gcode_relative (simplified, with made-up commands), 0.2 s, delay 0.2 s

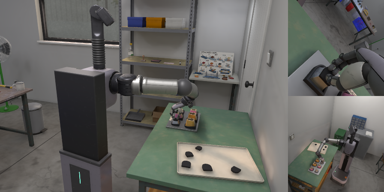R 415 -318 881, 2 0 -100, -16 99 -1, 7, tips 13 30 103, 20 49 104, 6 50 104, -8 34 56. Base. Camera -926 -713 1505, 86 40 -33, 43 -90 2

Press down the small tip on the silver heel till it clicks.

G91 G1 X1.6 Y-0.9 Z14.7 A0.2 B0.1 C-0.1 S0.0
M100 (thumb) 0.1 -0.2 -0.6
M100 (index) -0.1 -0.6 -0.2
M100 (middle) -0.1 0.3 -0.1
M100 (ring) 0.0 0.0 0.5
